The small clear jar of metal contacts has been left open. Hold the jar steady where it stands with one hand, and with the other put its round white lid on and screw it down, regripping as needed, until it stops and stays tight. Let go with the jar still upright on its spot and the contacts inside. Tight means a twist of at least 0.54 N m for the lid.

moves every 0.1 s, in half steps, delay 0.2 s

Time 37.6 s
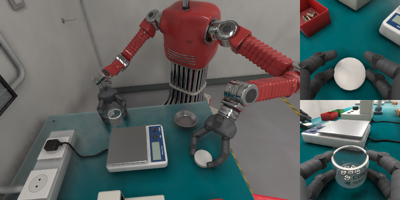C542 R456623365538526411408500461050t519467646i518533646m482534646r482467646e445630495 L536623315448567447429500571043t518530646i518471646m482466647r482534647e640597381

L499482502m500514497
L493460505m500515497r500485497e492490494
L486438514e481488488
L471422528m500516496r500484496e466494481
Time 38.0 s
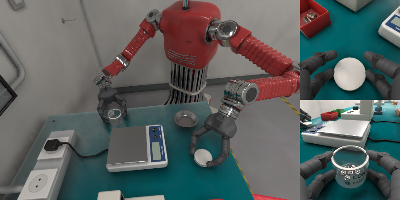C542 R456623365538526411408500461050t519467646i518533646m482534646r482467646e445630495 L536621315448567447429500571043t518530646i518471646m482466647r482534647e640597381

L452420541m500517496r500483496e449504475
L438430553500498500500e434506471
L428440563m500518496r500482496
L421452568m500519496r500481496
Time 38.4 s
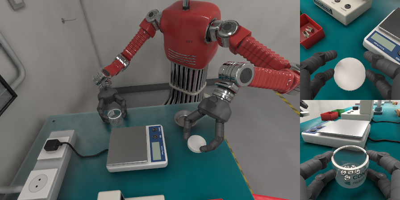C542 R456623365538526411408500461050t519467646i518533646m482534646r482467646e446630495 L529607321448567447429500570043t518530646i518471646m482466647r482534647e634596377

L420464569500498500500
L416474571m500520495r500480495
L417480572m500521495
L415486576500498500500r500479495
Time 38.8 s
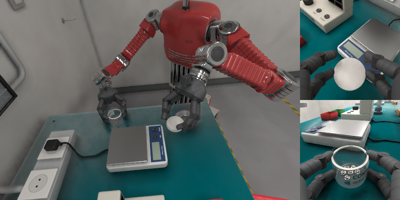C542 R456623365538526411408500461050t519467646i518533646m482534646r482467646e446630495 L512598335449567447428500569043t518530646i518471646m482466647r482534647e617598371

L415490576m500522494r500478495
L413496574m500523494
L416502571500498500500r500477494
L415506573m500524494r500476494
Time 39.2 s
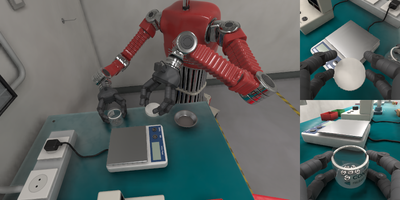C542 R456623365538526411408500461050t519467646i518533646m482534646r482467646e446630495 L495596351449567446427500569043t518530646i518471646m482466647r482533647e596598369

L415510576e412484512
L422516571m500525493r500475493e427472512
L431520562499498502500e437468512
L447518548m500526493r500474493e449482513
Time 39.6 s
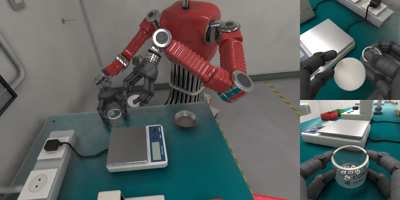C542 R456623365538526411408500461050t519467646i518533646m482534646r482467646e445630495 L475599367450567445426500568043t518530646i518471646m482467647r482533647e572595371

L465514531m500527493
L482506516r500473492
L494500508m500528492r500472492
hold
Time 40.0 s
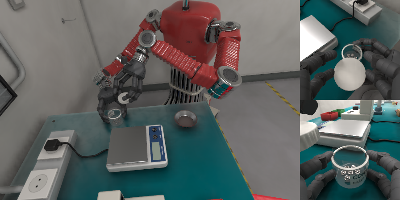C542 R456623365538526411408500461050t519467646i518533646m482534646r482467646e445630495 L467602374450567445426500567043t518530646i518471646m482467647r482533647e565593373

Lm500529492r500471492
hold
L497498495500496500500m500530491r500470491
L487498484500490500500e488476503
L474498475500480500500m500531491r500469491e476454504
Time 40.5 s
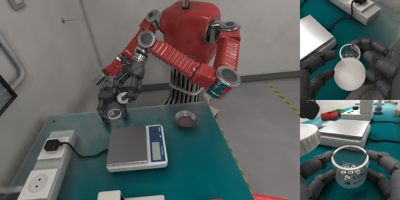C542 R456623365538526411408500461050t519467646i518533646m482534646r482467646e445630495 L466602374450567445426500567043t518530646i518471646m482467647r482533647e564593374

L464496462500470500500e460446512
L461504456500468500500m500532490r500468490e450460519
L464512459500470500500e453470521
L475520473500478500500m500533490r500467490e466484517
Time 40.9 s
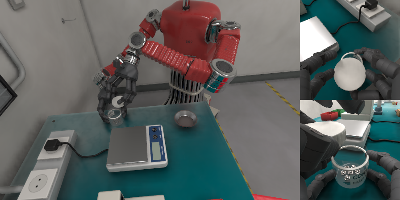C542 R456623365538526411408500461050t519467646i518533646m482534646r482467646e446630495 L461603367460567438416500554043t518530646i518471646m482467647r482533647e559586375

L487522487
L497522495499496502500m500534489r500466489
L501518498
L502512501m500535488r500465488
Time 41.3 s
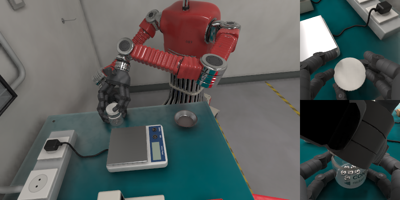C542 R456623365538526411408500461050t519467646i518533646m482534646r482467646e445630495 L456608362469567433410500543043t518530646i518471646m482467647r482533647e552583378

L502508501
L502504501500504500500m500536488r500464488
L502502501500508500500
L502498501500518500500r500463487
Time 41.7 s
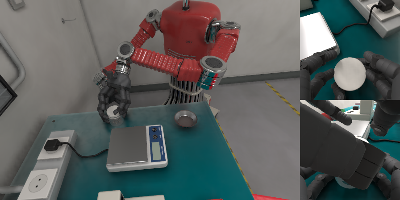C542 R456623365538526411408500461050t519467646i518533646m482534646r482467646e445630495 L456610362468567433410500543043t518530646i518471646m482467647r482533647e553584378

L502498501500528500500m500537487r500462487
L502498501500536500500
L502498501500540500500
L502498501500542500500m500538486r500461486
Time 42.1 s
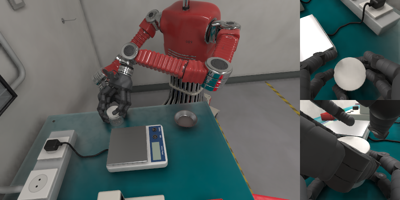C542 R456623365538526411408500461050t519467646i518533646m482534646r482467646e445630495 L456610362459567438417500555043t518530646i518471646m482467647r482533647e556584376

L503498500502542501500
L503498500502540501500m500539486
L502498501500540500500
L502498501500540500500e536512490
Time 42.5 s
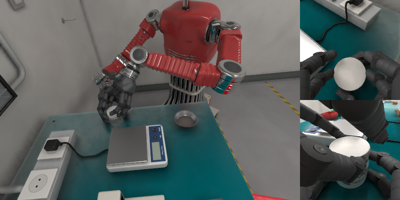C542 R456623365538526411408500461050t519467646i518533646m482534646r482467646e445630495 L456610363443567452436500577043t518530646i518471646m482467647r482533647e566586372

L502498501503538500500r500460485
L500498500503538500500
L500498500500540500500
L502498501500542500500
